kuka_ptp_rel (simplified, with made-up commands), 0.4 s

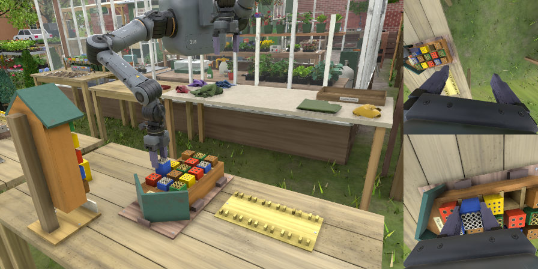R joints 61 67 -91 91 -62 -11 86, 409 -447 145, 0 0 -100, -42 91 0, 43. L joints 143 4 -109 117 -50 40 -152, 318 -40 527, 0 0 -100, 0 100 0, 94. Torso joints 735. Base. Camera 1340 -817 657, -79 48 -38, 54 84 -5

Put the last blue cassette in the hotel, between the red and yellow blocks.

R: PTP_REL {A1 -2.07, A2 -1.99, A3 -0.54, A4 -3.23, A5 2.75, A6 -0.04, A7 -1.47}
R: GRIP(33.6)
